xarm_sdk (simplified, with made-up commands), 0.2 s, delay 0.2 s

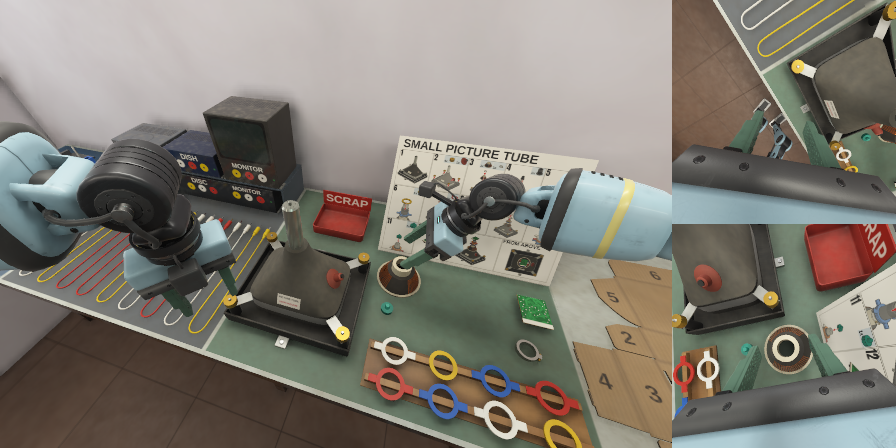R 568 -165 109, 15 51 -85, 96 -28 0, 66. L 406 193 196, 0 0 -100, 51 -86 0, 56. Base. Head 0 44. Camera 196 0 555, 72 0 -70, -1 -100 0
right.set_servo_cartesian([568.5, -165.1, 108.9, 179.8, -32.1, 73.9])
right.set_gripper_position(513)
left.set_servo_cartesian([405.7, 192.8, 195.6, 179.8, 0.0, 30.7])
left.set_gripper_position(436)
base.move(0.0, 0.0, 0.0)
head.move(-0.3, 44.2)

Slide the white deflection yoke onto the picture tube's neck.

right.set_servo_cartesian([567.4, -162.2, 86.7, 180.4, -31.9, 73.5])
left.set_servo_cartesian([405.4, 192.8, 195.6, 179.8, 0.0, 30.7])
base.move(-0.1, -0.1, 0.0)
